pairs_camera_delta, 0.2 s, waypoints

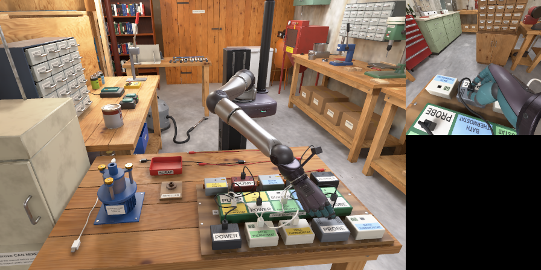R 411 253 774, 63 70 33, 2 40 -92, 2, tips 15 34 124, 16 58 125, 7 45 63, -10 43 56, -22 42 51. Base. Camera 670, -1 -89 -45

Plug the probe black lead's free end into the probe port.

position x=+0 y=+6 z=+4 rotation rx=-0.1 ry=+0.4 rz=+0.9 grip=-1 thumb thumb_x=+2 thumb_y=+14 thumb_z=-5 index index_x=+2 index_y=-13 index_z=-5 middle middle_x=+0 middle_y=+0 middle_z=+0 ring ring_x=+0 ring_y=+0 ring_z=+0 little little_x=+1 little_y=-1 little_z=+0 | base forward=+0 left=+0 turn_left=+0.0
